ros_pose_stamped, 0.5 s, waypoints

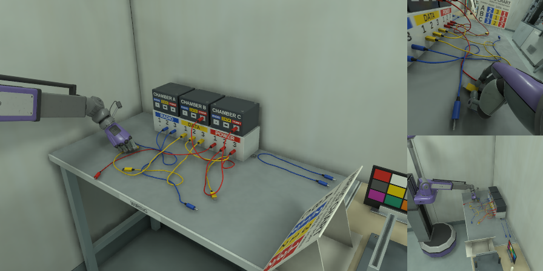R 689 188 762, 41 -2 -91, -13 -99 -3, 0, tips 18 35 104, 19 60 104, 7 33 70, -8 29 64, -17 31 57. Base. Camera 71 -849 1423, 62 63 -46, 70 -71 -2
pose: {position: {x: 0.6888, y: 0.1876, z: 0.7618}, orientation: {x: -0.975, y: 0.066, z: -0.211, w: 0.003}}
gripper: {position: 0.0000}
thumb: {thumb_x: 0.0178, thumb_y: 0.0351, thumb_z: 0.1040}
index: {index_x: 0.0185, index_y: 0.0604, index_z: 0.1043}
middle: {middle_x: 0.0071, middle_y: 0.0325, middle_z: 0.0699}
ring: {ring_x: -0.0077, ring_y: 0.0287, ring_z: 0.0643}
little: {little_x: -0.0170, little_y: 0.0307, little_z: 0.0566}
base: {forward: 0.0000, left: 0.0000, turn_left: 0.000}

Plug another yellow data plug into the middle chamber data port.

pose: {position: {x: 0.6887, y: 0.1881, z: 0.7593}, orientation: {x: -0.976, y: 0.066, z: -0.210, w: 0.003}}
thumb: {thumb_x: 0.0183, thumb_y: 0.0330, thumb_z: 0.1048}
index: {index_x: 0.0185, index_y: 0.0620, index_z: 0.1042}
middle: {middle_x: 0.0071, middle_y: 0.0325, middle_z: 0.0712}
ring: {ring_x: -0.0073, ring_y: 0.0286, ring_z: 0.0644}
little: {little_x: -0.0172, little_y: 0.0307, little_z: 0.0574}
base: {forward: 0.0002, left: 0.0001, turn_left: 0.000}
